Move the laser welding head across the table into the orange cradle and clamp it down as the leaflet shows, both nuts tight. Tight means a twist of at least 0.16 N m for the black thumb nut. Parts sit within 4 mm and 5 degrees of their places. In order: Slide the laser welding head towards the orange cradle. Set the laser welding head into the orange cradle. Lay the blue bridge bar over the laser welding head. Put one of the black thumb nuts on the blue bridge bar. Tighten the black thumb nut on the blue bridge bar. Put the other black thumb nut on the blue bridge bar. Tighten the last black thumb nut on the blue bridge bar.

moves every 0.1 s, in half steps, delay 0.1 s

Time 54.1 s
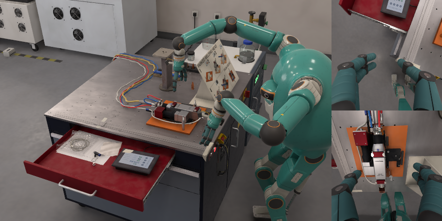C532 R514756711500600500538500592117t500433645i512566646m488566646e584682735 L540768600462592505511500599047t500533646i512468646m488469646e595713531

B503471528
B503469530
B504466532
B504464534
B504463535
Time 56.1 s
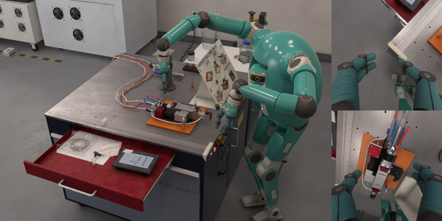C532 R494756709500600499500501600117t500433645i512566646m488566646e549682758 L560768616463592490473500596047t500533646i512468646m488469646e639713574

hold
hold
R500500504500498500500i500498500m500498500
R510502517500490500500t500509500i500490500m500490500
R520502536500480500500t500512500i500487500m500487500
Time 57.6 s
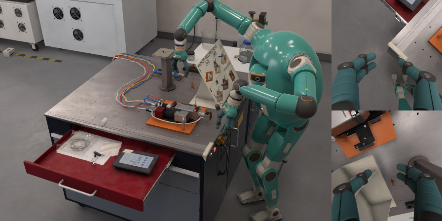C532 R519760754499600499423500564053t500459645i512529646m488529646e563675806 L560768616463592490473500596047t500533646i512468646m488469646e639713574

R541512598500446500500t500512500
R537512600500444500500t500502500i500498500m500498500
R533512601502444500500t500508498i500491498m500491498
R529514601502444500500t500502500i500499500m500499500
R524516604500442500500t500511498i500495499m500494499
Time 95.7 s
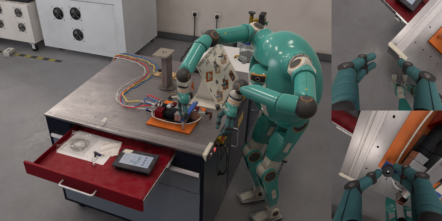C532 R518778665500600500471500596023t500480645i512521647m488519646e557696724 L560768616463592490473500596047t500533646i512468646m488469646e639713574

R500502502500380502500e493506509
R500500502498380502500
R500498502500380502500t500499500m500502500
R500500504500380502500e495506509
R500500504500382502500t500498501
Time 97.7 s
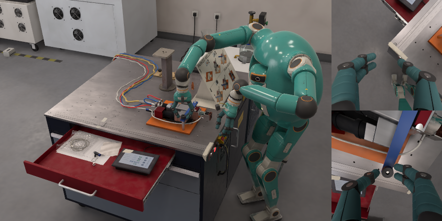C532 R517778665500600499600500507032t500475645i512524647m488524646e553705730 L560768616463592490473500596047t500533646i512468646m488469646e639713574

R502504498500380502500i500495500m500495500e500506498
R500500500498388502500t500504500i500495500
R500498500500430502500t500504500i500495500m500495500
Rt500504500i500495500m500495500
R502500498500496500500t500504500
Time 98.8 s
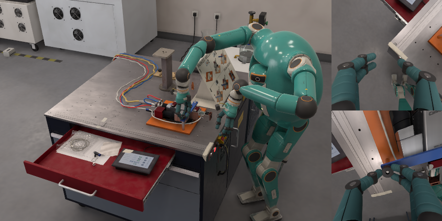C532 R518778665500600500570500571017t500483645i512517646m488516646e553707729 L560768616463592490473500596047t500533646i512468646m488469646e639713574

R498498502500618498500t500511496i500490497m500492498
R500500502500620498500t500513495i500489496m500491497e500490502
R500500502502620498500t500514495i500488496
R500500504502620498500t500514494m500490496
R502500504500620498500e498490502
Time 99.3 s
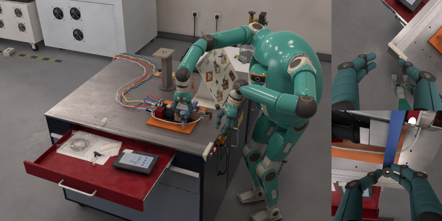C532 R517778665500600499595500469017t500483645i512517646m488516646e553705730 L560767616463592490473500596047t500533646i512468646m488469646e639713574

R502498502500620498500t500513495
R504500502500620498500
R504500502500618498500e500488498
R504500502500620496500m500491497
R504500500500620496500
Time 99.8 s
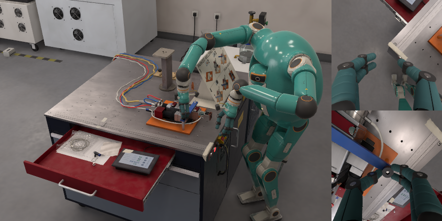C532 R518778666499600499514499401017t500483645i512517646m488516646e553702730 L560768616463592490473500596047t500533646i512468646m488469646e639713574

R504500500502620498500i500489496e503488494
R504500500502620498500t500512495
R504500498500620498500e505488493
R504498498500620498500
R504500498500620498500
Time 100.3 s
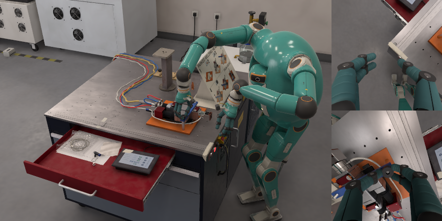C532 R518778666499600500416499445017t500483645i512517646m488516646e554700729 L560768616463592490473500596047t500533646i512468646m488469646e639713574

R502500498500618498500e507490491
R502500496500618498500
R502500496500620498500
R500500496500620498500e507492489
R500500496500620498500
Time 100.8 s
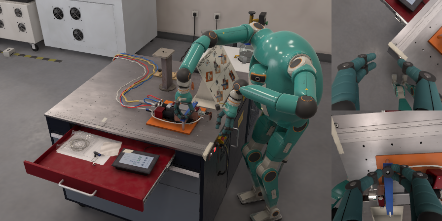C532 R518778665499600500414499552017t500483645i512518647m488516646e556698726 L560768616463592490473500596047t500533646i512468646m488469646e639713574

R500500498500620498500t500509497i500491497m500493498
R498500498500620498500t500503499i500497499m500497499e509492491
R498500498500604498500t500499500i500501500m500501500
R500500498500520500500t500498500i500502500m500502500
R502500500500430500500t500497500i500503500m500503500
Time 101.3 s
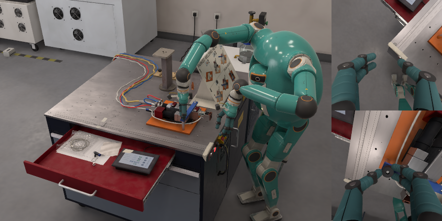C532 R518778665500600500505500600019t500482645i512519647m488517646e558696723 L560767616463592490473500596047t500533646i512468646m488469646e639713574

R502500502500388502500t500496500i500504500m500504500e495502509
R500500502498380502500t500496500i500504500m500506500
R500500502498380502500t500496500i500503500m500504500
R500500504500380502500i500501500e493506509
R500500504500380502500
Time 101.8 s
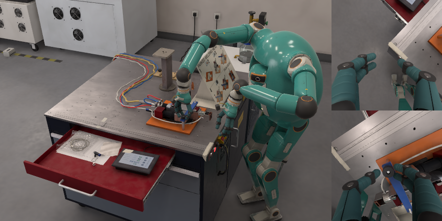C532 R518778665500600500425500566030t500477645i512524647m488523646e556698726 L560768616463592490473500596047t500533646i512468646m488469646e639713574

R500500502500380502500
R500500502500380502500e495506509
R498500502498382502500
R498498502498382502500e495504509
R498500502500380502500
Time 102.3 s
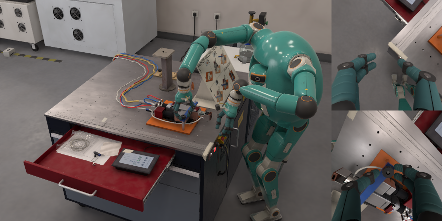C532 R518778666499600500408499461032t500475645i512524647m488523646e554699728 L560768616463592490473500596047t500533646i512468646m488469646e639713574

R498500502500380502500
R498504500500380502500e496510504
R496500500500380502500
R498498498500380502500
R498500498500382502500e500508500
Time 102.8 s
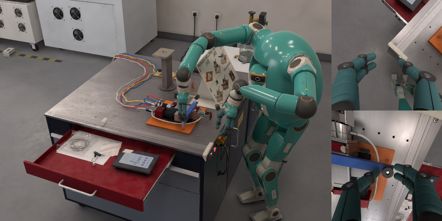C532 R518778666499600499496499400032t500475645i512524647m488523646e553702730 L560768616463592490473500596047t500533646i512468646m488469646e639713574

R498500498498382502500
R498500498500380502500
R498500498500380502500e502508498
R500500498500380502500
R500500498498380502500
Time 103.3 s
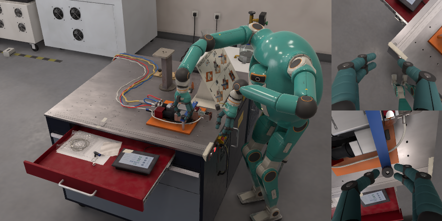C532 R517778666500600499588500453032t500475645i512524647m488524646e553705730 L560768616463592490473500596047t500533646i512468646m488469646e639713574

R502502498498380502500e502506498
R502500498500382502500t500503500i500495499m500496500
R502498496500382504500t500504500i500494499m500495500
R502504498500390502500i500495500e498506500
R500500500500428502500t500504500i500496500m500495500
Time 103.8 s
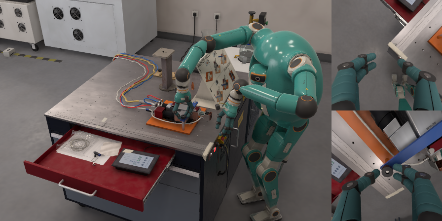C532 R518778665500600500581500558027t500477645i512521646m488521647e554707729 L560768616463592490473500596047t500533646i512468646m488469646e639713574

R500498500500474500500t500504500i500499500m500495500
Rt500504500i500501500
Rt500499500i500499500m500499500
R500500500500508500500t500508497i500491497m500493497
R498500500500548500500t500515494i500485495m500488495
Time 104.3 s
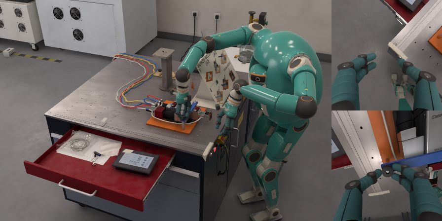C532 R518778665500600500559500581021t500481645i512520647m488517647e553707729 L560768616463592490473500596047t500533646i512468646m488469646e639713574

R498500502500592498500t500513495i500488496m500490496e500494502
R498500502500612498500t500514494i500487496m500489496
R498500502500618498500t500515494m500489496
R498500502500618498500t500518492i500486495m500487495e500492502
R500500502500616498500t500519491i500484494m500485494
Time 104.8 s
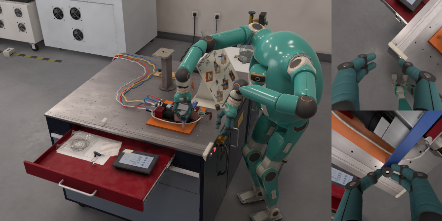C532 R517778665500600499599500515017t500482645i512517646m488516646e553706730 L560768616463592490473500596047t500533646i512468646m488469646e639713574

R500500504502616498500t500520490i500483493m500484493
R502500504502616498500e500490500
R502500502500616498500
R502500502500616498500
R504498502500618498500e502488498
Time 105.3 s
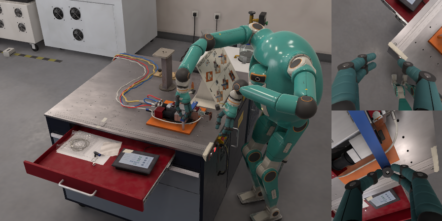C532 R517778666499600499560500420016t500483644i512517646m488515646e553704730 L560768616463592490473500596047t500533646i512468646m488469646e639713574

R504500502500616498500
R504500500500616498500e504486496
R504500500500616496500
R504500500500616496500
R504500500500616498500e503486494
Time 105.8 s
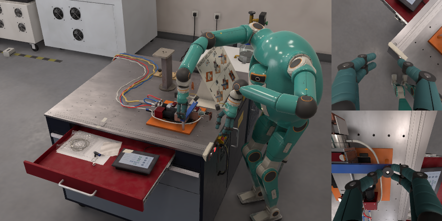C532 R518778666499600499456499410016t500483644i512517646m488516646e554701729 L560768616463592490473500596047t500533646i512468646m488469646e639713574

R504500498502618498500
R504498498502616498500
R504500498500616498500
R502500498500612498500e507490491
R502500498500594498500
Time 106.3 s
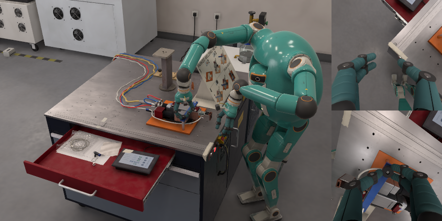C532 R518779666499600500400499498016t500483644i512517646m488516646e555699728 L560768616463592490473500596047t500533646i512468646m488469646e639713574

R502500496500576498500
R502500498500568498500
R502500498500564498500
R500500498500564498500e505492491
R500500498500564498500
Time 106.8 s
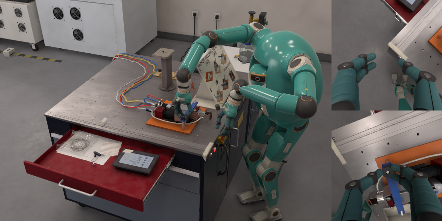C532 R518779665500600500425500566016t500483644i512517646m488516646e556698726 L560768616463592490473500596047t500533646i512468646m488469646e639713574

R500498498500564500500
R500498498500566500500t500517493i500484494m500486495
R500500498500566498500t500519492i500483493m500484494
R500500498500564498500
R500500498500564498500t500519491m500483493e505494493
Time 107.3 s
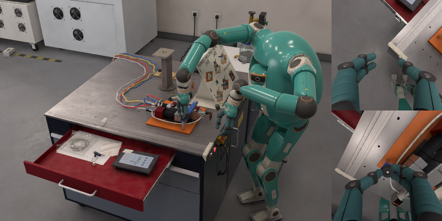C532 R518778665500600500476500597016t500483644i512517646m488516646e557697724 L560768616463592490473500596047t500533646i512468646m488469646e639713574

R500500498500562498500
R502500498500548500500
R500500498500532500500
R500500500500498500500
hold
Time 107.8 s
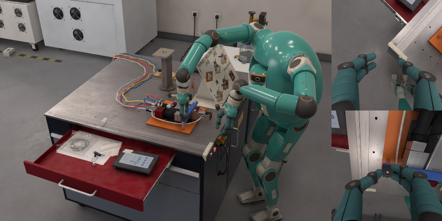C532 R518779665500600500523500597016t500483644i512516646m488516646e558696723 L560768616463592490473500596047t500533646i512468646m488469646e639713574

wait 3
Rt500518492i500486495m500485494
R500498500t500508497i500493498m500493498
Rt500499500i500501500m500501500
Rt500498500i500502500m500502500
Rt500497500i500503500m500503500
Rt500497500i500503500m500503500
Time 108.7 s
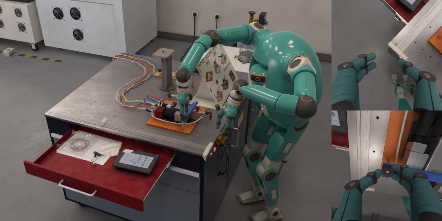C532 R518778665500600500517500598020t500481645i512518646m488517646e558696724 L560768616463592490473500596047t500533646i512468646m488469646e639713574

Rt500494500i500505500m500507500
R500498500i500506500
R500484500i500504500
R500470500t500496500i500505500m500505500
R498456500t500488500i500511500m500512500
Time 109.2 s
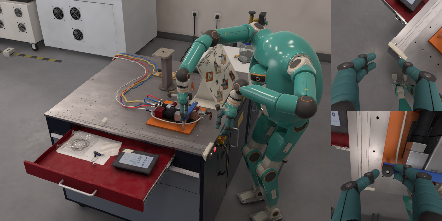C532 R518777665500600500518500598033t500475645i512524646m488524646e558695724 L560768616463592490473500596047t500533646i512468646m488469646e639713574

R496446498t500487501i500512500m500513500
R485434494i500510500m500510500
R475430491
R473430489
R473436489
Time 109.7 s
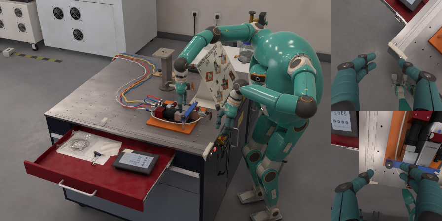C532 R515761664500600500518500598058t500462646i512537646m488537646e559691723 L560768616463592490473500596047t500533646i512468646m488469646e639713574

R479452490
R492476497e531544454
Re512516483
R500498502
hold
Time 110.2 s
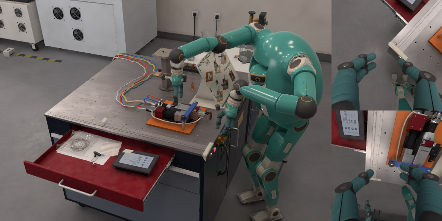C532 R511751662501600500518500598059t500462646i512537646m488537646e566700712 L560768616463593490473500596047t500533646i512468646m488469646e639713574

hold
hold
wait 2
B498499506
B494496519
B489491535
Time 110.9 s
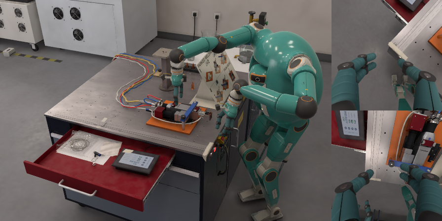C532 R511751661500600500518500598059t500462646i512537646m488537646e566699711 L561768616463592490472500596047t500533646i512468646m488469646e640713574

B484487549
B481485560
B479483566
B479483568
B480483566
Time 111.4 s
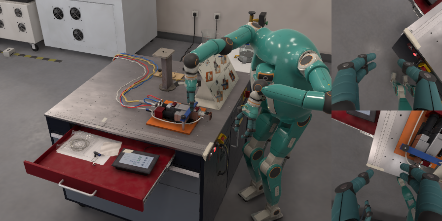C532 R530750645500600500499500600059t500462646i512537646m488537646e574699704 L587768609466592483454500589047t500533646i512468646m488469646e672713583

B482485559
B486488547
B490492532
B495497516
hold
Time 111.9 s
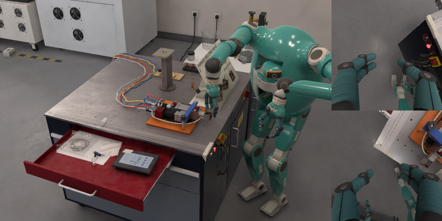C532 R551750632500600500479500598059t500462646i512537646m488537646e583699699 L615767609470592476438500578047t500533646i512468646m488469646e703713600

hold
hold
hold
hold
hold
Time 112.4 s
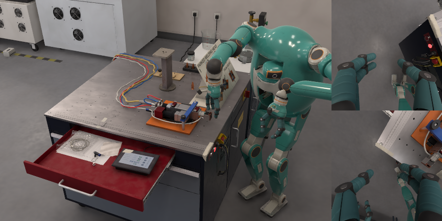C532 R552750631500600500478500598059t500462646i512537646m488537646e584699698 L616768608470592476437500578047t500533646i512468646m488469646e704713600

hold
R493498507500498500500t500502500i500499500m500499500e464464522
R490496519500494500500t500505500i500495500m500495500e438436543
R489492527500492500500
R486492538500492500500t500505500i500495500m500495500
